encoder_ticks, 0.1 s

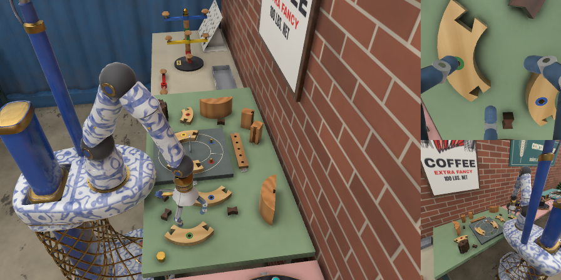R joints 34 23 6 134 -4 23 -82, 348 -152 86, 1 1 -100, 54 84 1, 88, tips 0 -52 146, 45 26 146, -45 26 147. Torso joints 584. Base. Camera 366 -856 1068, 8 74 -67, 99 -12 -2
2432,2309,2116,3574,2001,2309,1117,88,0,-52,146,45,26,146,-45,26,147,584,0,0,2048

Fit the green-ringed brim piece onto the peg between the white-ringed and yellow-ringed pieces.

2463,2344,2074,3521,2028,2328,1168,88,0,-52,146,45,26,146,-45,26,147,584,0,0,2048
